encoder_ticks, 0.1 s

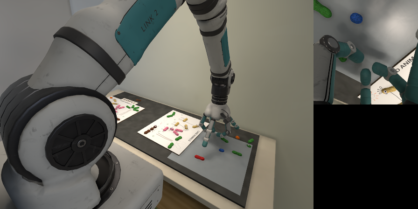R joints 8 41 97 -7 43 -73, 608 -93 46, -3 -8 -100, 33 94 -8, 21, tips 0 -18 133, 113 -37 129, 11 15 133, -11 15 133, -112 -37 130. Torso joints 669. Base. Camera -16 -209 453, 74 51 -43, 58 -81 3
2135,2519,3154,1972,2535,1215,21,0,-18,133,113,-37,129,11,15,133,-11,15,133,-112,-37,130,669,0,0,2048

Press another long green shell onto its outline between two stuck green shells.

2186,2578,3042,1997,2581,1217,21,0,-17,133,113,-37,129,10,15,133,-11,15,133,-112,-37,130,669,0,0,2048
